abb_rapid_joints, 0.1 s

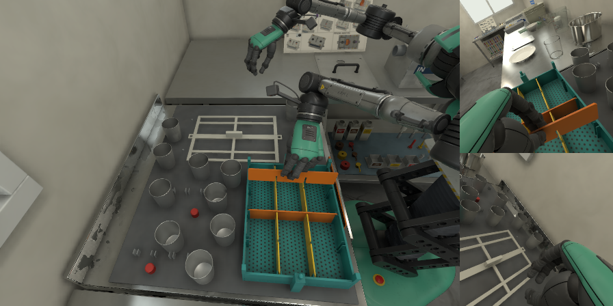R joints 101 66 -71 93 92 -60 -2, 621 -281 210, 17 9 -98, 86 47 20, 13, tips 15 33 124, 24 61 125, 6 61 125, -10 40 66, -21 39 59. L joints 130 7 -118 86 94 -108 162, 544 82 127, 24 13 -96, 2 -99 -12, 0, tips 15 -39 124, 23 -52 125, 7 -53 125, -10 -43 56, -22 -41 51. Torso joints 176. Base. Camera 627 462 624, 11 -66 -74, -99 -8 -7
T_ROB_R: MoveAbsJ [101.5,66.1,-70.5,93.2,92.0,-60.4,-2.0], vmax, fine, tool0;
T_ROB_R: g_MoveTo 13.2;
T_ROB_R: Set_thumb [14.6,32.9,124.2];
T_ROB_R: Set_index [23.9,61.1,125.3];
T_ROB_R: Set_middle [5.8,61.0,125.1];
T_ROB_R: Set_ring [-9.8,40.4,65.7];
T_ROB_R: Set_little [-21.0,39.3,59.1];
T_ROB_L: MoveAbsJ [130.5,7.2,-118.2,86.2,93.6,-107.6,162.1], vmax, fine, tool0;
T_ROB_L: g_MoveTo 0.0;
T_ROB_L: Set_thumb [15.1,-39.4,123.6];
T_ROB_L: Set_index [23.4,-52.4,125.1];
T_ROB_L: Set_middle [6.8,-52.9,124.6];
T_ROB_L: Set_ring [-9.9,-43.3,55.7];
T_ROB_L: Set_little [-21.7,-41.3,51.0];
Set_torso [175.9];
Set_base [0.0,0.0,0.0];

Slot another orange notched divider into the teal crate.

T_ROB_R: g_MoveTo 13.4;
T_ROB_R: Set_thumb [14.7,33.1,124.3];
T_ROB_R: Set_middle [5.8,61.6,125.1];
T_ROB_R: Set_ring [-9.9,40.3,65.6];
T_ROB_R: Set_little [-20.7,39.3,59.1];
T_ROB_L: MoveAbsJ [130.3,7.6,-118.2,86.9,93.5,-107.2,163.0], vmax, fine, tool0;
T_ROB_L: Set_thumb [16.2,-52.9,118.1];
T_ROB_L: Set_index [21.6,-44.8,122.1];
T_ROB_L: Set_middle [6.0,-46.5,121.6];
T_ROB_L: Set_ring [-10.0,-43.5,55.5];
T_ROB_L: Set_little [-20.9,-40.4,51.8];
Set_base [0.0,0.1,0.0];
